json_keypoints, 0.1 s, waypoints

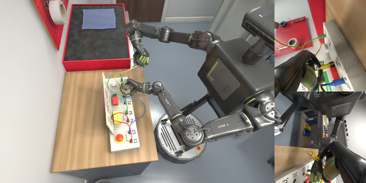R 411 -291 179, 45 46 -76, -61 79 12, 0, tips 18 37 106, 19 55 107, 6 45 62, -10 43 56, -22 42 51. L 553 -202 98, 91 10 -39, -16 98 -11, 0, tips 18 -36 106, 19 -55 108, 7 -45 63, -10 -43 56, -22 -42 50. Base. Camera 674 269 901, -23 -47 -85, -93 35 6
{"right": {"points": [356.8, -346.1, 270.1, 417.3, -298.6, 177.5, 405.2, -282.8, 179.9], "thumb": [18.1, 37.1, 105.9], "index": [18.9, 55.1, 107.4], "middle": [6.4, 45.3, 62.4], "ring": [-10.0, 43.4, 55.8], "little": [-21.7, 41.7, 51.0]}, "left": {"points": [442.9, -214.1, 144.9, 550.9, -191.7, 96.5, 554.1, -211.4, 98.8], "thumb": [17.6, -36.3, 105.6], "index": [18.9, -54.7, 107.8], "middle": [6.7, -44.5, 62.9], "ring": [-9.9, -43.1, 55.5], "little": [-21.8, -42.0, 50.4]}, "base": [0.0, 0.0, 0.000]}

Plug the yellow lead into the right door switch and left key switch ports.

{"right": {"points": [356.9, -346.4, 270.0, 417.7, -299.2, 177.4, 405.1, -282.7, 179.8], "thumb": [18.6, 41.5, 104.0], "index": [19.8, 50.2, 104.8], "middle": [6.4, 45.4, 62.4], "ring": [-10.4, 43.0, 55.7], "little": [-21.1, 41.0, 51.2]}, "left": {"points": [442.2, -213.8, 138.0, 550.2, -191.3, 89.7, 553.4, -210.9, 91.9], "thumb": [17.9, -40.8, 103.5], "index": [19.0, -50.5, 105.4], "middle": [6.7, -44.6, 62.8], "ring": [-10.1, -43.4, 55.4], "little": [-21.1, -41.0, 51.2]}, "base": [-0.3, -0.5, 0.000]}
